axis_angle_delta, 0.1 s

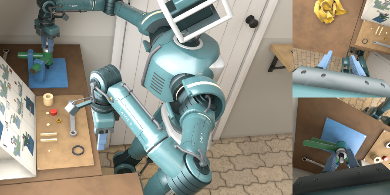R 483 -411 134, -1 0 -100, -59 80 0, 33. L 355 280 294, 0 0 -100, 1 -100 0, 56. Base. Camera 496 950 1040, -27 -72 -64, -96 22 16

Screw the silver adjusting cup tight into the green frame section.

right position: 0.0 0.2 0.0; rotation: 0.00 -0.05 -1.00 1.0; gripper: 0.1
left position: 0.0 0.0 0.0
base: 0.0 0.0 0.0
